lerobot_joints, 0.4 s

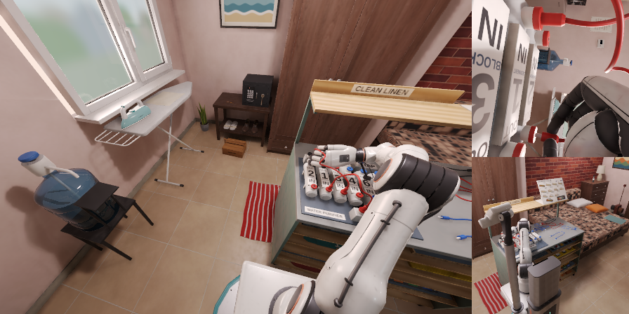R joints 29 46 75 22 118 130, 705 -71 961, 63 57 -52, -61 78 12, 0, tips 22 52 155, 26 79 157, 9 64 88, -15 61 79, -32 60 72. Torso joints 470. Base. Head 14 43. Camera 22 175 1541, 71 17 -69, 23 -97 0
{"j1.pos": 29.0, "j2.pos": 46.0, "j3.pos": 74.5, "j4.pos": 21.9, "j5.pos": 118.5, "j6.pos": 129.8, "grip.pos": 0, "thumb_x.pos": 22.4, "thumb_y.pos": 51.8, "thumb_z.pos": 154.7, "index_x.pos": 25.9, "index_y.pos": 79.2, "index_z.pos": 157.0, "middle_x.pos": 9.3, "middle_y.pos": 64.5, "middle_z.pos": 88.3, "ring_x.pos": -15.0, "ring_y.pos": 61.4, "ring_z.pos": 79.0, "little_x.pos": -32.1, "little_y.pos": 59.8, "little_z.pos": 71.9, "t1.pos": 469.7, "forward.pos": 0.0, "left.pos": 0.0, "turn_left.pos": 0.0, "pan.pos": 13.5, "tilt.pos": 43.4}

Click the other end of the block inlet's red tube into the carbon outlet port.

{"j1.pos": 29.3, "j2.pos": 46.0, "j3.pos": 75.0, "j4.pos": 21.4, "j5.pos": 118.5, "j6.pos": 129.4, "grip.pos": 0, "thumb_x.pos": 27.7, "thumb_y.pos": 73.8, "thumb_z.pos": 142.4, "index_x.pos": 30.9, "index_y.pos": 57.2, "index_z.pos": 144.0, "middle_x.pos": 9.3, "middle_y.pos": 64.4, "middle_z.pos": 88.4, "ring_x.pos": -15.2, "ring_y.pos": 61.5, "ring_z.pos": 78.7, "little_x.pos": -31.4, "little_y.pos": 59.8, "little_z.pos": 72.3, "t1.pos": 469.4, "forward.pos": 0.0, "left.pos": -0.1, "turn_left.pos": 0.0, "pan.pos": 13.5, "tilt.pos": 43.4}
